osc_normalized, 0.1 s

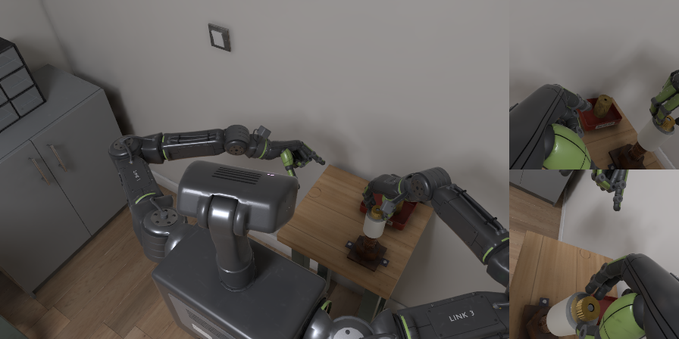R 461 -110 227, 0 0 -100, 40 92 0, 36, tips 15 21 124, 24 72 126, 6 72 125, -10 40 66, -21 39 59. L 452 91 263, -10 -78 -61, -99 13 0, 70, tips 15 12 123, 15 -102 125, 6 -44 74, -10 -40 66, -22 -39 60. Base. Camera -241 -273 1146, 52 42 -74, 57 -82 -7

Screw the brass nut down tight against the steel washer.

[0.003, -0.005, -0.003, -0.001, 0.003, 0.227, 0.41, -0.001, 0.048, 0.000, 0.000, -0.044, 0.000, 0.000, -0.038, -0.001, 0.000, 0.000, 0.000, 0.000, 0.000, 0.000, 0.000, 0.000, 0.000, 0.000, 0.000, 0.000, -0.47, 0.000, 0.000, 0.000, 0.000, 0.000, 0.000, 0.000, 0.000, 0.000, 0.000, 0.000, 0.000, 0.000, 0.000, 0.000, 0.000, 0.000, 0.000]
